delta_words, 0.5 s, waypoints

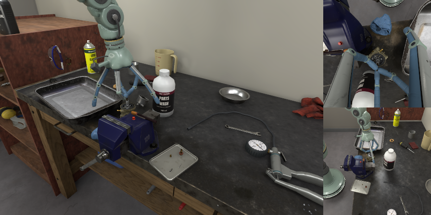R -116 345 636, 12 99 7, 6 -8 100, 2, tips 0 -7 165, 115 -37 182, 4 6 165, -4 6 166, -116 -38 182. Camera 456, 1 51 86, 100 -3 0

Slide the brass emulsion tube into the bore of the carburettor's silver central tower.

R down 5 close 2t500502500i500500500m498497498r502497498l500500500
